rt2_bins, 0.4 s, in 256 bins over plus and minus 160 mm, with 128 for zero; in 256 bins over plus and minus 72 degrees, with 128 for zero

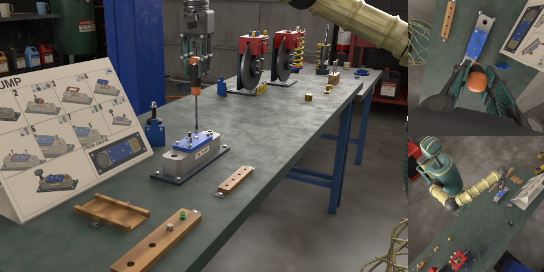R 734 142 249, 0 0 -100, 100 -4 0, 31. Camera 326 1094 453, 35 -87 -36, -93 -38 0

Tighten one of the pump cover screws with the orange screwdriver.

0 127 128 128 128 129 209 203
